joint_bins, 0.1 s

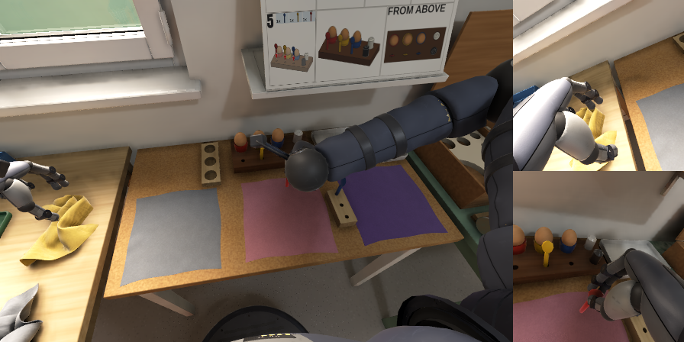R joints 98 40 -120 131 -144 90 -36, 483 -167 139, 26 13 -96, 77 -62 12, 2, tips 15 37 124, 24 54 125, 6 54 125, -11 42 56, -22 42 51. L joints 79 95 -80 133 65 -58 59, 430 350 213, 3 -17 -98, -98 -17 0, 65, tips 15 -7 124, 24 -87 125, 6 -87 125, -10 -40 66, -21 -39 59. Torso joints 666. Base. Head -10 52. Camera 124 -13 610, 61 -11 -79, -17 -98 0

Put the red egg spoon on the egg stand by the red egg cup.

129 126 128 123 125 118 119 0 128 128 128 128 128 128 128 128 128 128 128 128 128 128 128 128 128 128 128 128 128 128 174 128 128 128 128 128 128 128 128 128 128 128 128 128 128 128 128 128 128 128 128 128
